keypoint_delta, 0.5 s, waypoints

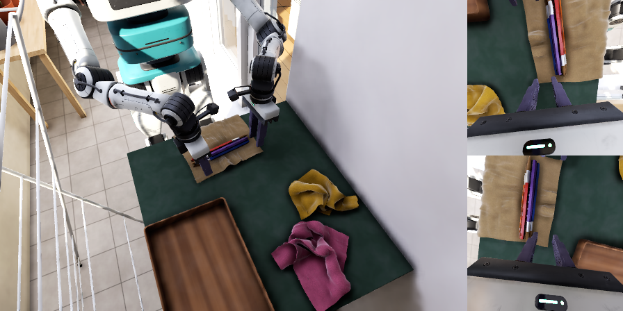R -112 730 476, 12 99 4, 49 -2 -87, 39. L 51 729 579, -5 99 -9, -47 6 88, 34. Base. Camera 784, -3 82 57, 100 3 0

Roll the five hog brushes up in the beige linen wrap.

R489513470502497505498501513 L514513462493495516491505525 B500500500
